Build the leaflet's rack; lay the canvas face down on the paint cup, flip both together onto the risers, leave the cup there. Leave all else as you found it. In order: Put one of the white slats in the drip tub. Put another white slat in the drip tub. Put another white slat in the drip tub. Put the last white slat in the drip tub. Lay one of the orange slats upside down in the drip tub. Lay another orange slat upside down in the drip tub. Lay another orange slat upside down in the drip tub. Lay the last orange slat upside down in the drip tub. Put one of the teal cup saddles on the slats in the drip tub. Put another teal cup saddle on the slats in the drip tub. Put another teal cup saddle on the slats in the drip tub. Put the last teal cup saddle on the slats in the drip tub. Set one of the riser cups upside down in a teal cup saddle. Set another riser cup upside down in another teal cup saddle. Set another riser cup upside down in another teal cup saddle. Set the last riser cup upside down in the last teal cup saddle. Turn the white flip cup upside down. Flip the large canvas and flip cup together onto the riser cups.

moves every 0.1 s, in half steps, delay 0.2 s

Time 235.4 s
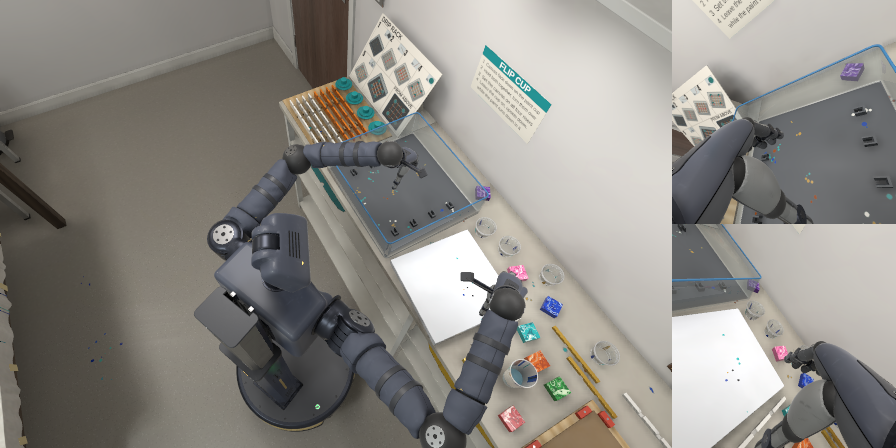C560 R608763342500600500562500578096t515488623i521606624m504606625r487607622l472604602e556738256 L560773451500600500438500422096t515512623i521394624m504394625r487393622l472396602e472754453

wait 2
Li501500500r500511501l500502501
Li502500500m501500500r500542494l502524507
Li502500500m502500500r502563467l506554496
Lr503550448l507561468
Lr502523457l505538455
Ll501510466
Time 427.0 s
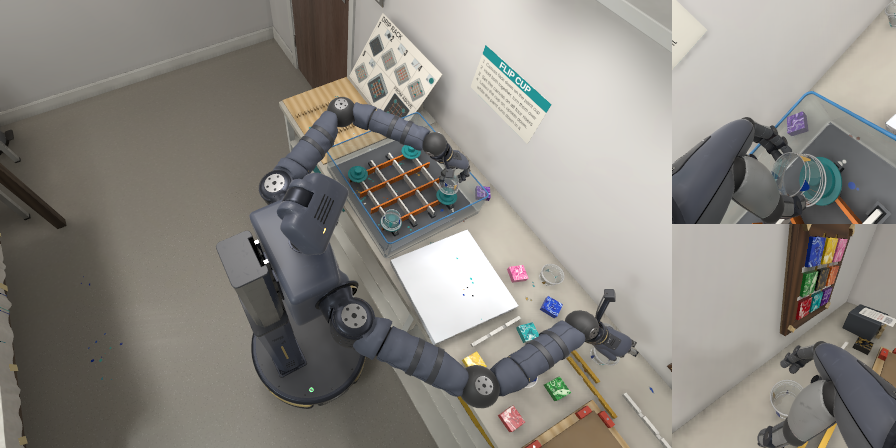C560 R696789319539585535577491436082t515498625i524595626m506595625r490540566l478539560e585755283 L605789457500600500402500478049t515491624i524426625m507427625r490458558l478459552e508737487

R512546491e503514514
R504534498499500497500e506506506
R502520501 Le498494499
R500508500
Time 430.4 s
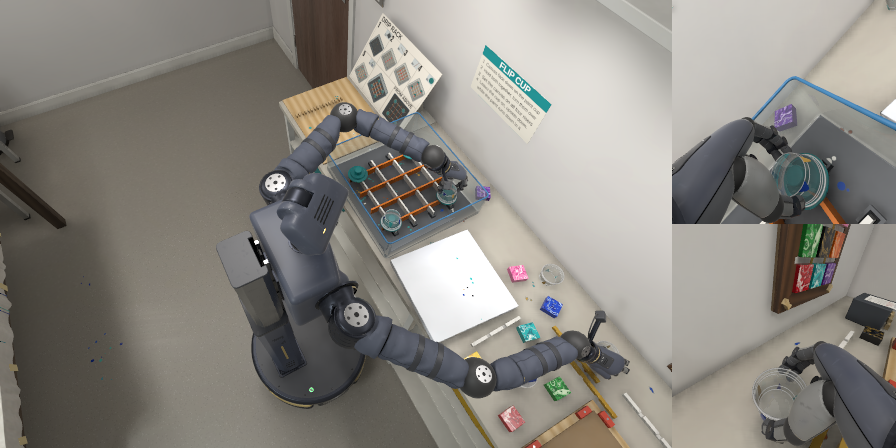C560 R702811312542586530575486436058t515509625i524583626m506581626r490540564l479539558e587763289 L606800455500600501402501478049t514491624i524426625m507427625r490458558l478459552e510742486

R500484500t500507500r500500497l500500498 L500498500t499501500i500499500m500499500
R498466499 L498496499t499502500i500498500m500498500
R497448501r500501498l500501498 L498496499t500503500i500497500m500496500
R495428504503500502500 L499496502t500504500i500496500m500496500
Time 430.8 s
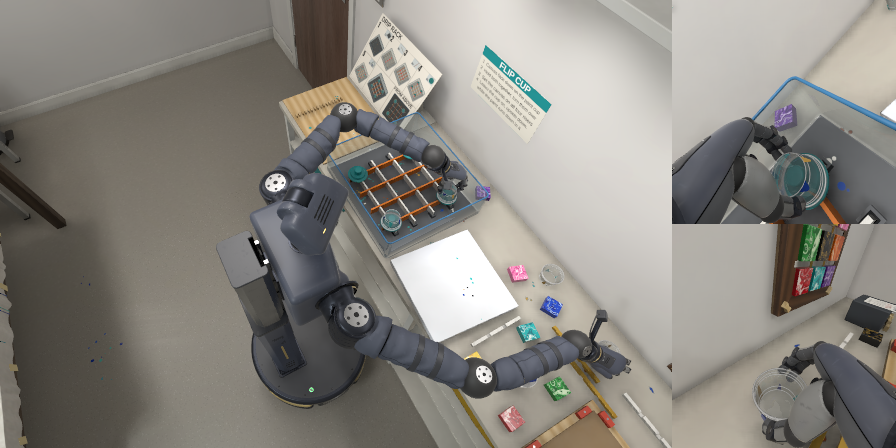C560 R702809312542586530575486436057t515509624i524582626m506580625r490540560l479539555e587763289 L606800455500600501402501478051t514492624i524425626m507426626r490458558l478459552e510742486

R489414510509498505500 L499496502t500506500i500488500m500487500r500500502l500500502
R479406520517498510500r499501499l500501499 L500492500t501502500r500500504l500501503
R469404528526500515500 L500484500t501499500r500501504
R460410539531498519500e496462488 L500468500498500499500t501497500r500500503e500496500
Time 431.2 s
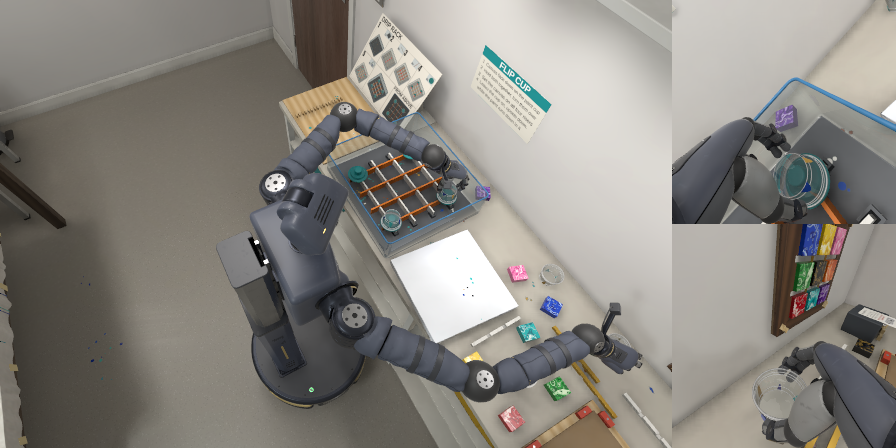C560 R701792313539585535576491436057t515509624i524582626m506580625r490541559l479540553e586757286 L606799455500600501402501478065t514497625i524417626m507417626r490458559l478459553e510741486

R452420548535498519500e494466487 L498452499494498499500r500500502l500500502e492478502
R440438557537498520500 L497436498486496496500r500500502e485470505
R429458567538498523500 L500424493478492494500e484478507
R424474576538498523500 L501430479469488493500r500500502l500500502e487488506
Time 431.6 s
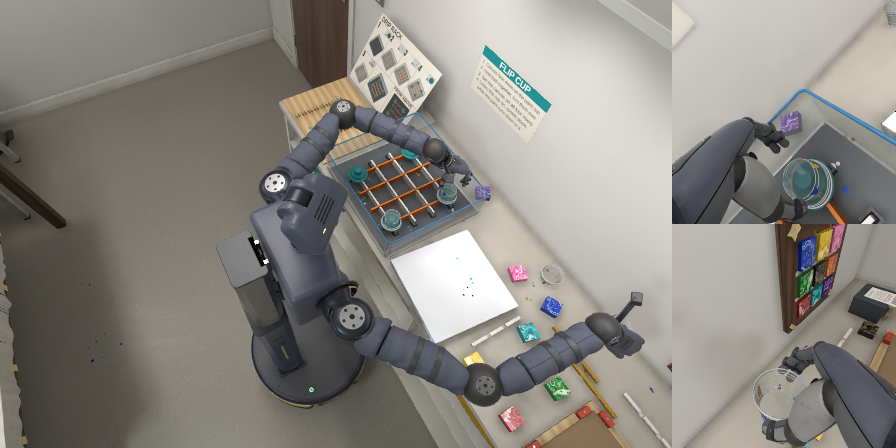C560 R691773324528579555576518437057t515509624i524582626m506580625r490541558l478541552e585750283 L606791455501600498403501477067t515495625i524412626m507412625r490458563l478460556e509739486

R421482581536498522500 L502442466462488493500r500501501e490494505
R418488582538498523500 L501454456459486491500r500501501
R418488582539498521500 L501462452455484489500r500501501l501500501
R417488583539496521500 L498468452452484490500
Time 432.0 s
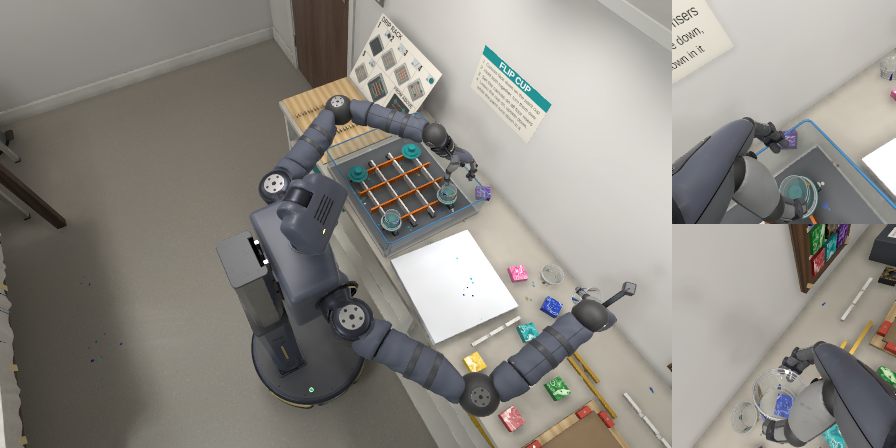C560 R673767341515564576571546447057t515509624i524582626m506580625r490541558l478541552e582749278 L606776448508596473405499469067t515494625i524412626m507412625r490459565l478460558e506735488

R416488585538496523500 L496472456452484490500
R417490583538498523500e490506485 L496474460452484490500l500501501
R419488584539498521500 L495476462452484490500
R417488583539498521500 L494476464452484490500
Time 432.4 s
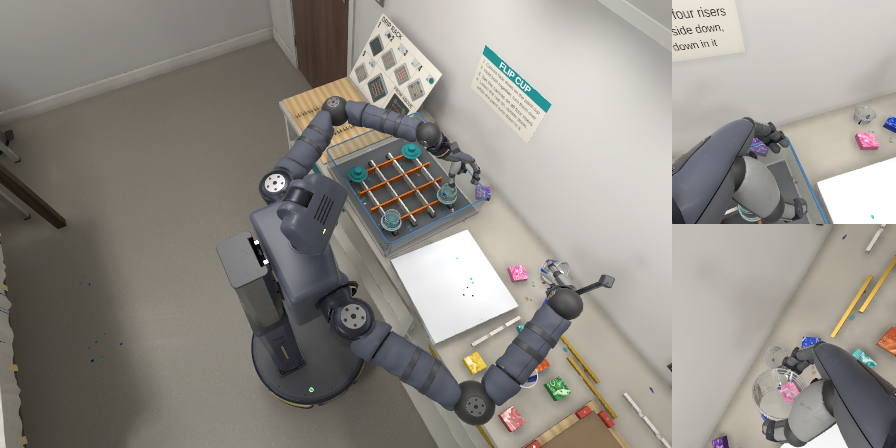C560 R654763360505541591563570465057t515509624i524582626m506580625r490541558l478541552e580752274 L606769437521580443409494458067t515494625i524412626m507412625r490460566l479460559e503739491

R416490585538498523500 L493474461453484488500e484520511
R416490585538498523500 L493476461453484488500
R416488585539498521500 L494478459454484491500
R422488579535498519500 L499478460454484491500
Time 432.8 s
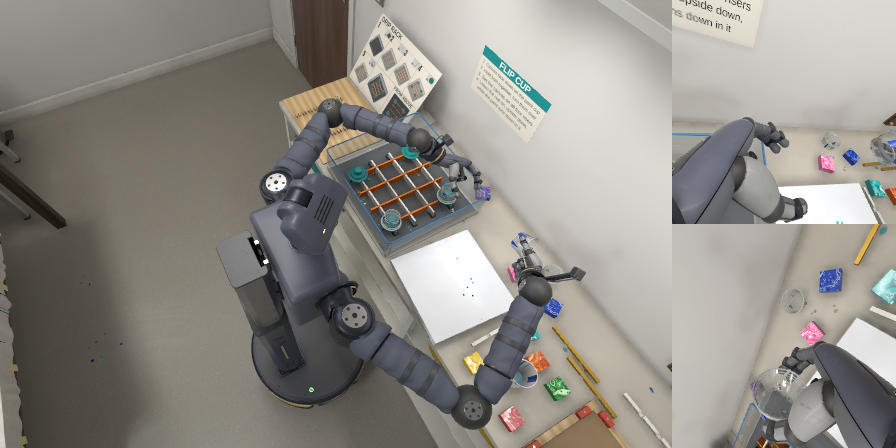C560 R635759379500514599550586488057t515509624i524582626m506580625r490541558l478541552e578754272 L606762427535553423414485451067t515494625i524412626m507412625r490460566l478461560e499744493

R433490569531498519500e507510511 L502480457457486490500
R451494550522498513500e507504511 L510484457463488492500
R469498533514498508500 L513488459469490493500
R486498515 L514492469479492497500
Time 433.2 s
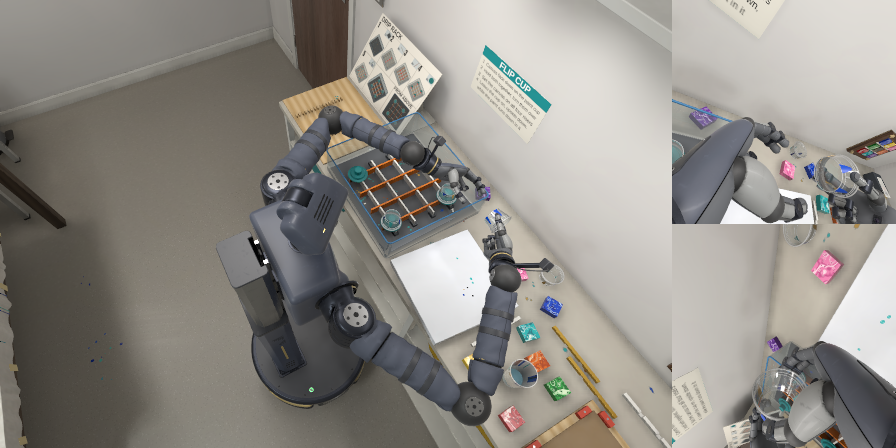C560 R619755395499489599537592511057t515509624i524582626m506580625r490541558l478541552e579758274 L606756418547523415418474448067t515494625i524412626m507412625r490460566l478461560e500752494

R495498504502500501500 L510494480488496497500
L505498491494498499500
hold
hold
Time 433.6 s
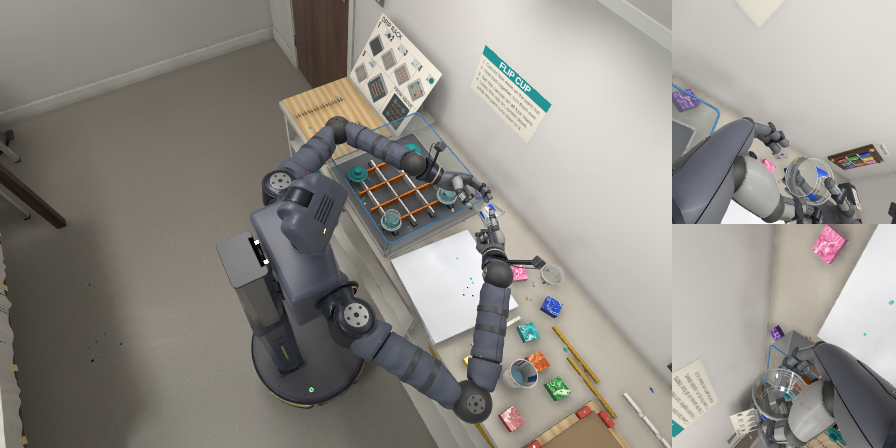C560 R616755398499485599535592515057t515509624i524582626m506580625r490541558l478541552e580758275 L609754412551509415420469449067t515494625i524412626m507412625r490460566l478461560e505761490

hold
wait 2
L500500496
L506500490500498500500
L510502483
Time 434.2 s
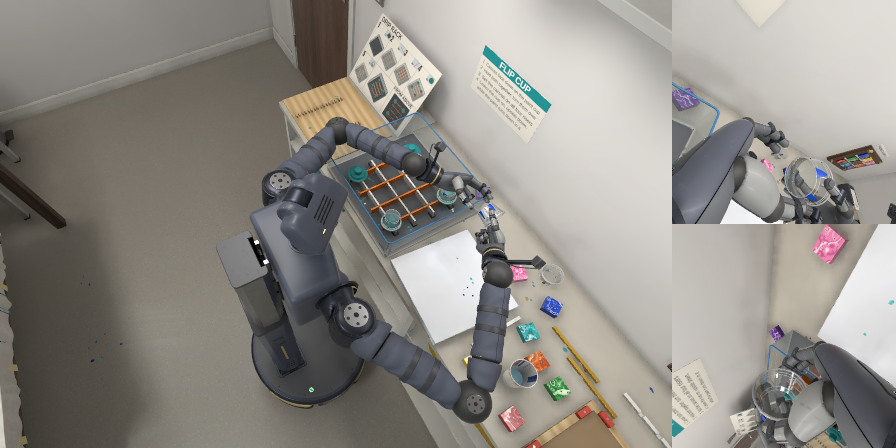C560 R616755398499485599535592515057t515509624i524582626m506580625r490541558l478541552e580758275 L609754412551509415420469449067t515494625i524412626m507412625r490460566l478461560e505761490

L513502478498498499500e522506483
L514502476e522504483
L513502478t500496500i500503500m500504500e518506485
L509502485i500504500m500505500e514504488
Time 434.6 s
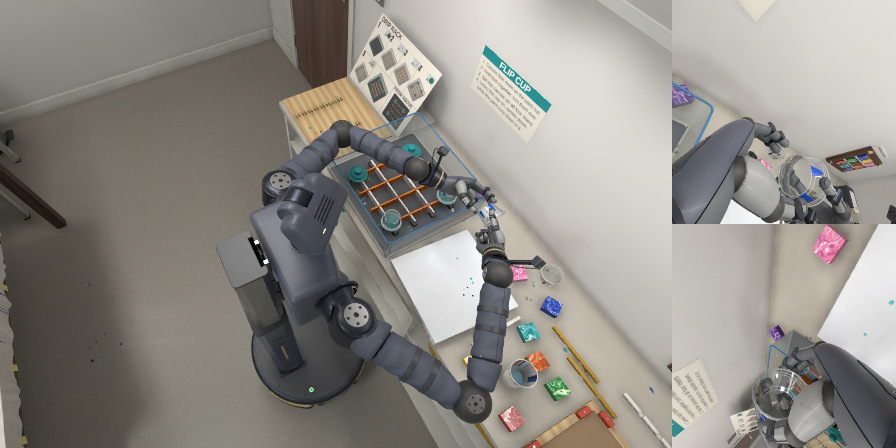C560 R616755398499485599535592515057t515509624i524582626m506580625r490541558l478541552e580758275 L612754408553508415421469448067t515494625i524412626m507412625r490460566l478461560e508763487

L505500491t500496500i500504500m500505500e510502492
Lt500496500i500504500m500505500e505500496
L500500500t500501500i500504500m500505500
Li500505500m500505500
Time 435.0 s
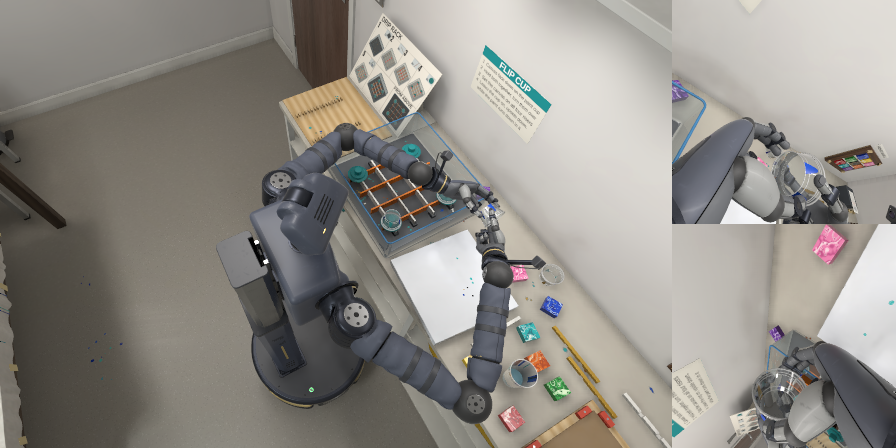C560 R616755398499485599535592515057t515509624i524582626m506580625r490541558l478541552e580758275 L614755405553508415421469448060t515491625i524416626m507417626r490460566l478461560e512763485

Li500505500m500505500
Li500505500m500506500
Li500506500m500505500
R500500500 Li500506500m500506500
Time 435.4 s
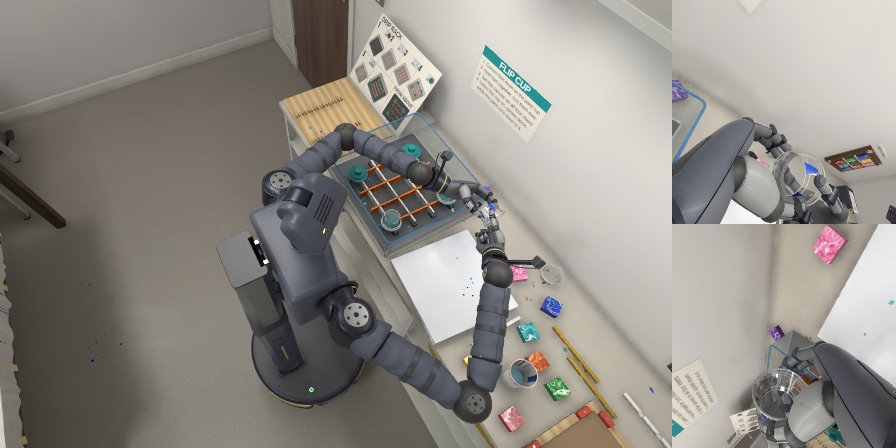C560 R616755398499485599535592515057t515509624i524582626m506580625r490541558l478541552e580758275 L614755405553508415421469448054t515492625i524422626m507424626r490460566l478461560e512763485

Li500506500m500500499
Lt500495500i500502499m500502499l500500499
Lt500490500i499502499m500503499r500500497l501500497
hold
Li499504499m500504499r500500497l501499497
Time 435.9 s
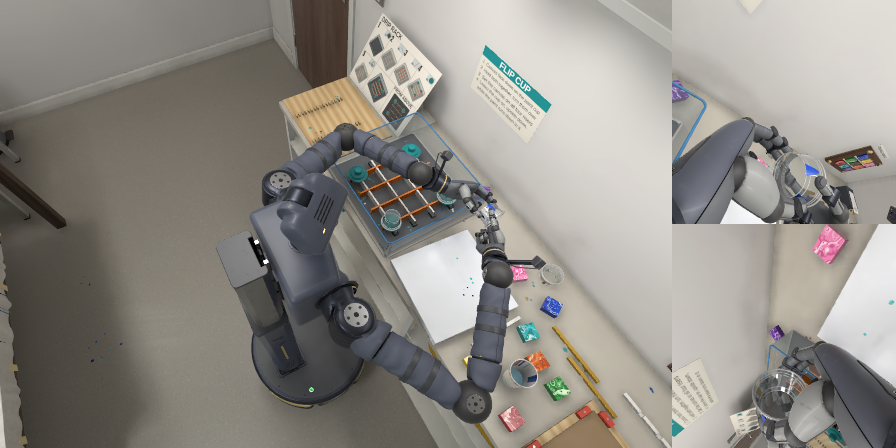C560 R616755398498485599535592515057t514509624i524582626m506579625r490541558l478541552e580758275 L614755405553508416421469447051t515493624i524427626m507427625r490460566l478461560e512763485

Rt501506500i499498500m500498500r500501499 Li500505500m500505499r500500497l501500497
R498500499t500502500i500499500m500499500r500501500 Ll500500498
R499500497t500499500i500501500m500501500r500499500 Li500505499r500500497l500500498
Rt500498500i500502500m500502500r500499500
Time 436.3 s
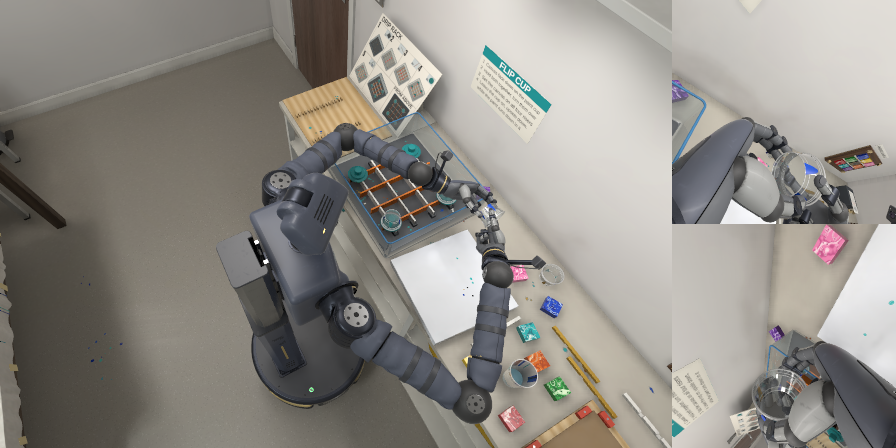C560 R616755398499485599535592515057t515509624i524582626m506580625r490542558l478541552e580758275 L614755405553508415421469448049t515491625i524426626m507427625r490460562l479461555e512763485

R502500497t500497500i500504500m500504500
Rt500496500i500505500m500504500 Lt501492500r499499498l500499499
R500500496t500489500i500511500m500513500r500500503l500498502
R502502489t501492500m500512500l500498503
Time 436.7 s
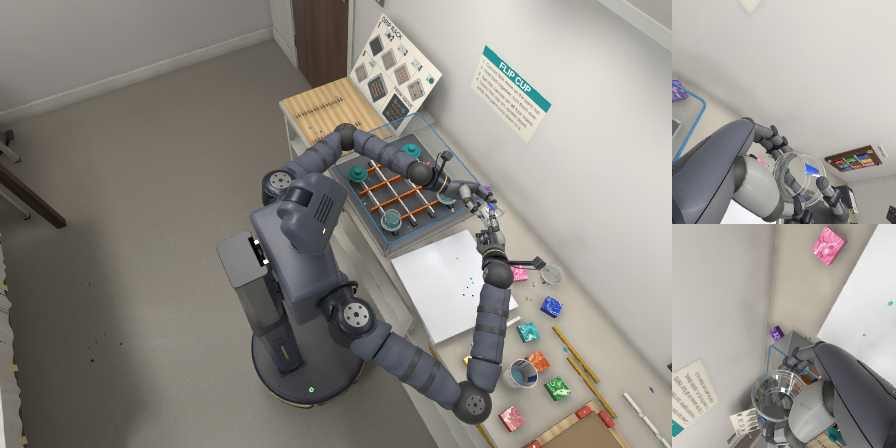C560 R617755397499485599535592515063t514506624i524585626m506583625r490541558l478541552e580758275 L614755405553508415421469448049t515491625i524427625m507428625r491460559l479461554e512763485

R505502484t501496500l500499502 Lr500499499l500499499
R513504475498498496500r500500502l501500502
R522508467492494493500r500500502 L499500502502498501500
R536514468483490485500r500500502l501500502 L494502513505498503500
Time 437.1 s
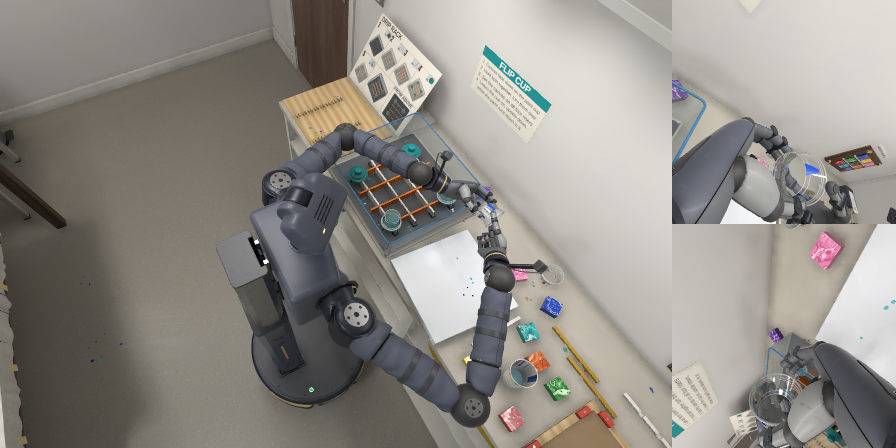C560 R618755395498485599535592515082t515498624i524595626m506595625r490541561l478539555e579758273 L614755405553508415421469448049t515491625i524427625m507428625r490459558l478459553e512763485

R545516476474488477500r500500502 L488504532508496510500
R549518485469484474500r500500502l500500502 L479506562516492519500e468448530
R553518490465482472500r500500502 L470510585524490526500e454432538
R555518491463482468500r500500502l500500502 L463510601528488531500
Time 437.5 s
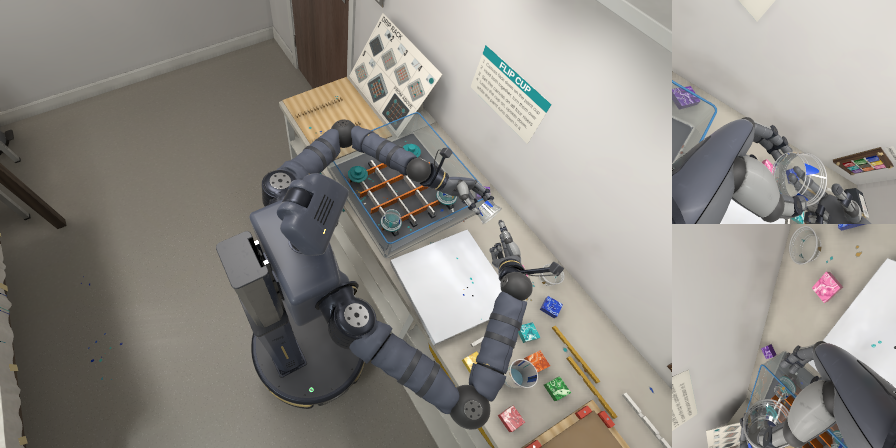C560 R626759388489501599547588504082t515498624i524595626m506595625r490541563l479539557e578758273 L612756410554516418424468444049t515492625i524427625m507428625r490458558l478459552e510761487

R555520491463482468500 L460512609530486535500
R553522490463482468500 L462514610532486536500
R555520491463482468500 L465516609534486537500e464452513
R555520491463482468500r500499501 L465516609534486537500
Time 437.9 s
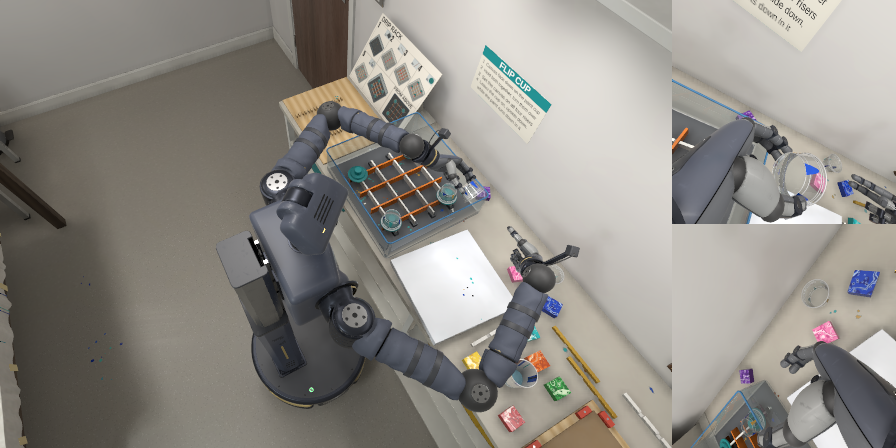C560 R637765386479531593566574490082t515498624i524595626m506595625r490541565l478539559e584756281 L604759433555545430439465429049t515492625i524427625m507428625r490458558l478459552e499748494

R552520491465482469500 L462514610532486536500
R552520491465482469500e516478540 L462516610532486536500e489486503
R552522491463482468500 L465516609532486536500e492470498
R551520493463484468500 L467518609534486537500e496466495
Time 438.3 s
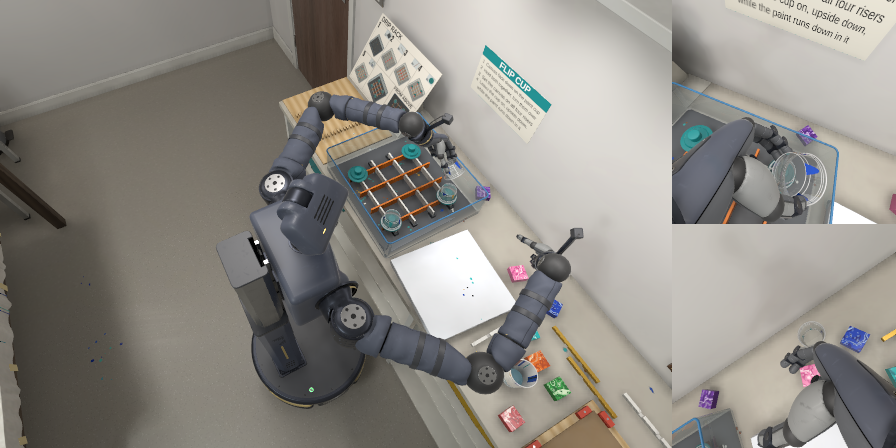C560 R649771383477560576583553483082t515498624i524595626m506595625r490540566l478539559e588753290 L595764458545574450456469415049t515492625i524427625m507428625r490458558l478459552e492739496

R551522493463484468500 L467516609534486537500e501476494
R554526493465482469500 L467520609532486536500e506484494
R554532493466482470500 L467520609533486534500e509486493
R555542491469486474500 L471524599532486533500e511492493
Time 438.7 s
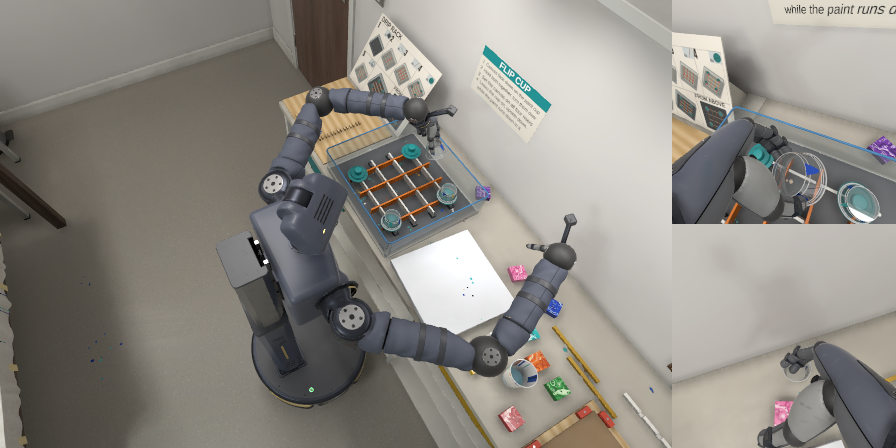C560 R661777380485584553595526485082t515498624i524595626m506595625r490540566l478539559e591749299 L586769484525593474473481406049t515492625i524427625m507428625r490458558l478459552e490734496

R557554490474488477500 L473532587527488528500e516500493
R553562490481490481500 L482546564520492521500
R545566492485492486500 L491558539513494513500
R528562496491496492500 L494564517
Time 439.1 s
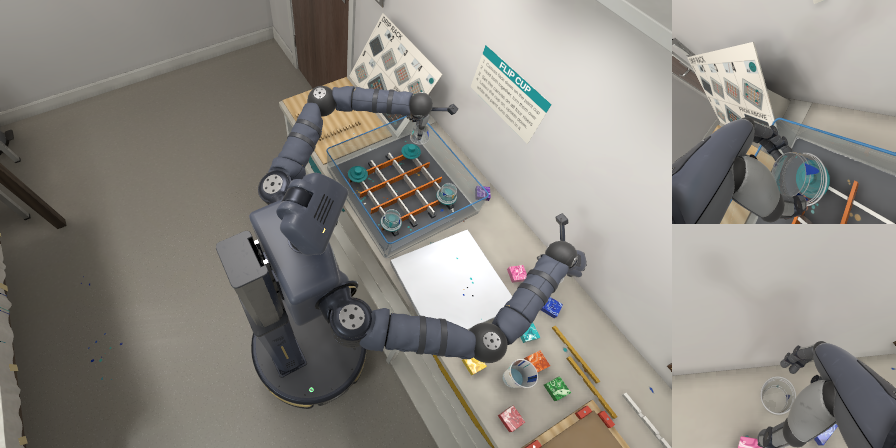C560 R674787377497595532600506492082t515498624i524595626m506595625r490540566l478539559e593750307 L578775505504600496484497401049t515492625i524427625m507428625r490458558l478459552e492732495

R514554497496500495500 L497562505503500502500
R505536499499500497500 L500546500
R501522498 L501528498
L499514497
